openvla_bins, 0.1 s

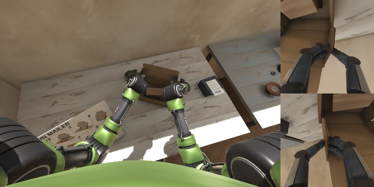R 216 -67 836, 0 -31 95, -100 -8 -2, 0, tips 0 -12 144, 12 4 145, -12 4 143. L 1 -118 862, 35 -23 91, -89 -37 25, 0, tips 0 13 143, 12 -1 144, -12 -6 144. Base. Camera 902, 0 -44 -90

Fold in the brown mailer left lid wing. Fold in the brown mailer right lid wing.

127 129 129 131 123 132 0 128 128 128 128 128 128 128 128 128 130 129 128 130 135 123 0 128 127 128 128 129 128 128 127 128 128 128 128
